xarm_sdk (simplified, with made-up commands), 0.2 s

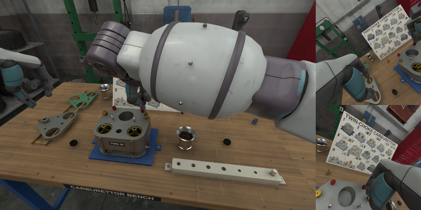R 786 -26 979, 1 0 -100, 95 -32 1, 0, tips 30 54 100, 26 59 153, 8 54 93. L 701 280 1044, 0 1 -100, -100 2 0, 23, tips 21 -28 154, 23 -88 155, 8 -54 93. Camera 385 -147 1284, 80 14 -59, 16 -99 -1
right.set_servo_cartesian([785.9, -26.1, 978.5, 179.6, -0.3, 71.3])
right.set_gripper_position(0)
right.move_thumb(29.8, 53.6, 100.1)
right.move_index(26.0, 58.8, 153.3)
right.move_middle(8.0, 54.3, 93.2)
left.set_servo_cartesian([700.7, 279.7, 1044.3, 180.0, 0.5, -91.4])
left.set_gripper_position(162)
left.move_thumb(21.3, -28.0, 153.5)
left.move_index(22.6, -87.9, 155.2)
left.move_middle(8.3, -54.2, 93.4)

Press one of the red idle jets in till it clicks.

right.set_servo_cartesian([779.4, -31.4, 992.5, 179.9, 0.0, 71.2])
right.move_thumb(29.8, 55.1, 100.0)
right.move_index(25.0, 62.8, 154.3)
right.move_middle(8.0, 54.3, 93.1)
left.set_servo_cartesian([701.9, 279.6, 1044.0, 179.9, 0.5, -91.5])
left.set_gripper_position(166)
left.move_thumb(21.4, -27.7, 153.5)
left.move_index(22.5, -88.1, 155.1)
left.move_middle(8.2, -54.1, 93.3)
